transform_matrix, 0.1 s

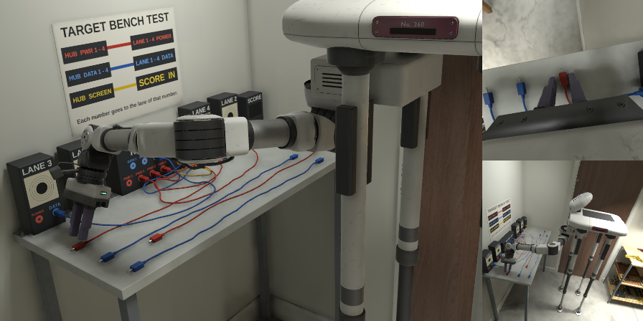R 680 423 889, -2 44 -90, 100 4 0, 25. Base. Camera -333 999 1450, 61 -71 -35, -77 -63 -7
matrix: -0.035 0.999 -0.015 0.680 0.897 0.038 0.441 0.423 0.441 0.002 -0.897 0.889; gripper: 0.025
base: 0.000 0.000 0.000

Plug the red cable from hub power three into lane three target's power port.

matrix: -0.027 1.000 -0.012 0.680 0.897 0.030 0.440 0.424 0.440 0.001 -0.898 0.871
